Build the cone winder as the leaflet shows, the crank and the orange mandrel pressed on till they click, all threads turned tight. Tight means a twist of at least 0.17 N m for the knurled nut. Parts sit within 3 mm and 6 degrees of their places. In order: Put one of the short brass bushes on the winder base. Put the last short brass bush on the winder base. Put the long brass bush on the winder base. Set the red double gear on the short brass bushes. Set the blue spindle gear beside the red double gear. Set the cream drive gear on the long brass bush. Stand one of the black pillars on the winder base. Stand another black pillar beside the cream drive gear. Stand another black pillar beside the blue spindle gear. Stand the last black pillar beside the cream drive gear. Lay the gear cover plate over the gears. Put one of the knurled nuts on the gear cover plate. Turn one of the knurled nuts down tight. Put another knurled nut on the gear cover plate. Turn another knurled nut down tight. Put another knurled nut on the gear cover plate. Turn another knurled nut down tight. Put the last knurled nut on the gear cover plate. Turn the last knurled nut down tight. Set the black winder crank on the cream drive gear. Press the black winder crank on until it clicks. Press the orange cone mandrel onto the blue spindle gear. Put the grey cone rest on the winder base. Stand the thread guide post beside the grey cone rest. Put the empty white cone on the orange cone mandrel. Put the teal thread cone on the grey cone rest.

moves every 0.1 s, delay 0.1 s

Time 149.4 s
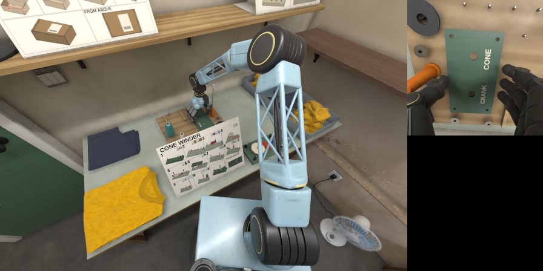C555 R500691428500600499413500451098t500438676i530560678m500559678r470560678e554553353

R501502503
hold
hold
R500506499
R499511499501501500500
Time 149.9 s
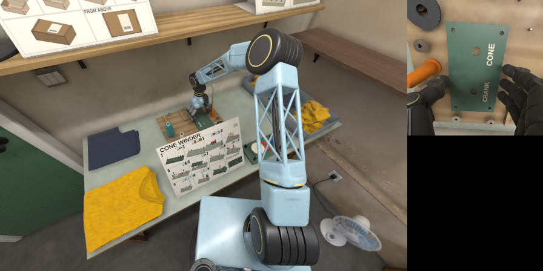C555 R500692431500600500413500451098t500438676i530560678m500559678r470560678e554555355

R499511499
R499506500
hold
R500501500
Rt500504500i500498500m500499500r500499500
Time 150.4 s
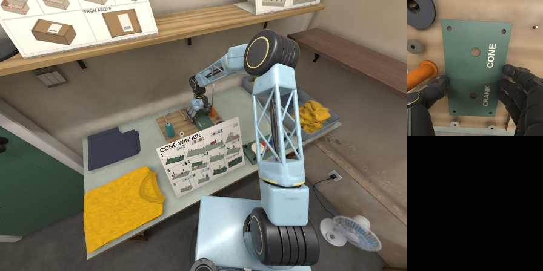C555 R499695430500600501412500452098t500438676i530559678m500559678r470560678e553556356

Rt500507500i500495500m500495500r500495500
Rt500510500i500492500m500492500r500492500
Rt500510500i500489500m500489500r500489500
Ri500495500m500495500r500495500
Rt500499500i500498500m500498500r500498500
Rt500509500i500494500m500495500r500494500
Rt500517498i500490499m500490499r500490499
R501500500t500520498i500489499m500489499r500489499
R501497500
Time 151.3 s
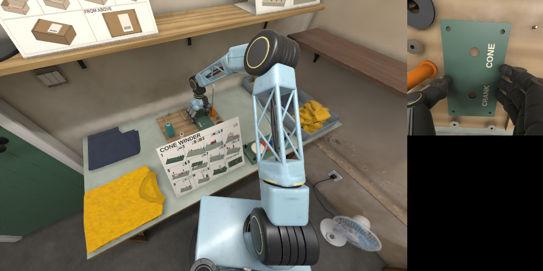C555 R499695430500600500412500452086t500444676i530553678m500553678r470554678e553556356

R501493499
R500483497
R499474493
R502464486
R506461480500501500500
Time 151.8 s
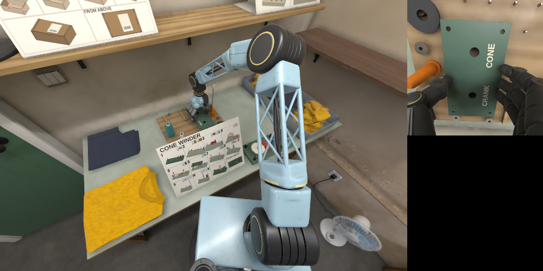C555 R499688428500600501412500452086t500444676i530553678m500553678r470554678e553553353

R511465480500507500500
R514475483499514500500
R516484488499519500500
R517488491499520500500
R517491493500520500500
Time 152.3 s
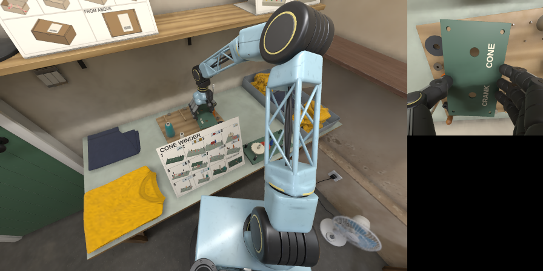C555 R506675420500600501404500472086t500444676i530553678m500553678r470554678e556539341

R518494495500520500500
R517496496499520500500
R517497498499520500500
R516499499500519499500
R516499498500519499500
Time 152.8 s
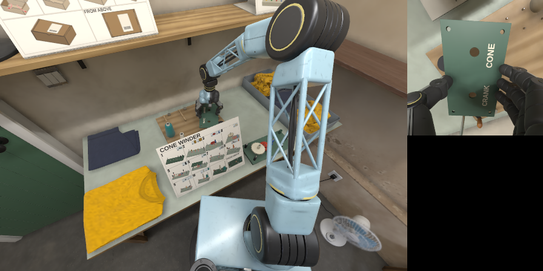C555 R514673417500600500400500508086t500444676i530553678m500553678r470554678e557534336

R515499497500519500500
R515499498500520500500
R514499497500520500500
R513499496500520499500
R513499495500519500500
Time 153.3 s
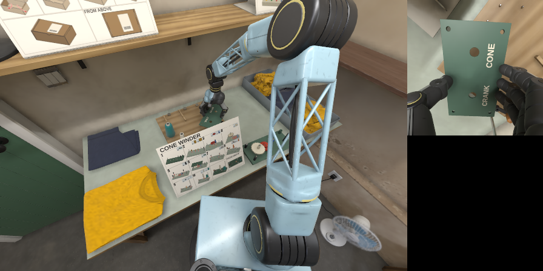C555 R522673416500600500410500543086t500444676i530553678m500553678r470554678e557532333

R513498495500519500500
R515498495500520500500
R514497494500520500500
R514497494500520500500
R514496494500520499500
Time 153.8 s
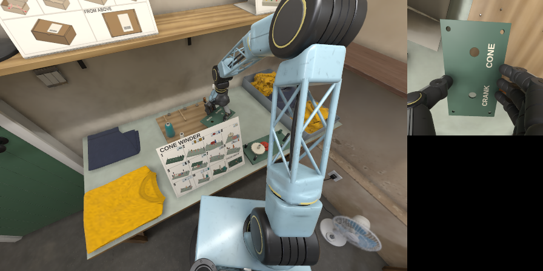C555 R529672413500600500431500572086t500444676i530553678m500553678r470554678e556529330

R514497494499520499500
R513497494499519500500
R514497494500519500500
R514497494500520500500
R512497494500520500500
